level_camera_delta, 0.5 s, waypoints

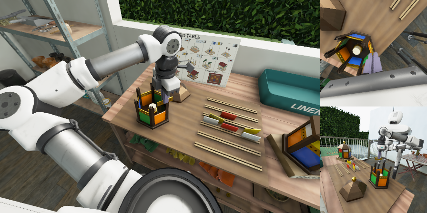R 19 366 359, 1 100 0, 47 -1 -89, 2. Base. Camera 577, 0 75 66, 100 0 0

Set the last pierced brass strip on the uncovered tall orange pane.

R479510513500495501498 B500500500
